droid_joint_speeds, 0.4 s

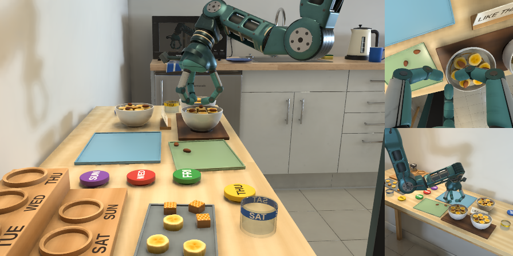R joints 29 6 104 41 -102 103, 413 -107 916, 3 -2 -100, -52 -85 0, 25, tips 0 -21 136, 18 11 136, -18 10 137. Torso joints 790. Base. Camera 248 832 1109, 18 -95 -26, -98 -18 0

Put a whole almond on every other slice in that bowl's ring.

[-0.58, -0.02, -0.20, -0.01, -0.29, -0.78, 0.83, 0.000, 0.000, 0.000, 0.000, 0.000, 0.000, 0.000, 0.000, 0.000, 0.000, 0.000, 0.000, 0.000]
